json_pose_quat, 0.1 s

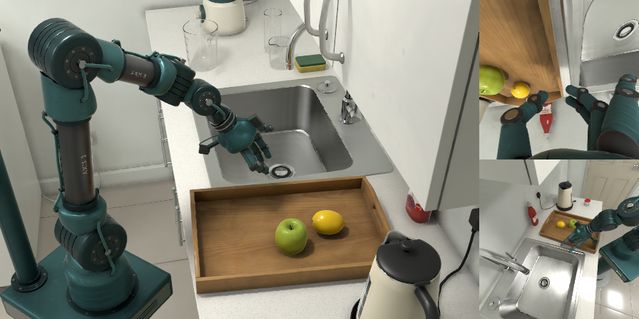R 418 -214 123, 38 -44 -81, 81 58 7, 29, tips 0 -28 144, 35 98 133, 12 19 146, -12 19 146, -35 98 133. Camera -625 -867 1078, 65 45 -61, 56 -83 -2
{"arm": {"position": [0.418, -0.214, 0.123], "rotation": [0.286, 0.446, 0.841, -0.108], "gripper": 0.029, "thumb": [0.000, -0.028, 0.144], "index": [0.035, 0.098, 0.133], "middle": [0.012, 0.019, 0.146], "ring": [-0.012, 0.019, 0.146], "little": [-0.035, 0.098, 0.133]}}

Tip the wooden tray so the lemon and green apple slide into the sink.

{"arm": {"position": [0.422, -0.212, 0.099], "rotation": [0.270, 0.406, 0.865, -0.120], "gripper": 0.030, "thumb": [0.000, -0.027, 0.144], "index": [0.035, 0.103, 0.129], "middle": [0.012, 0.022, 0.146], "ring": [-0.012, 0.021, 0.147], "little": [-0.035, 0.103, 0.129]}}
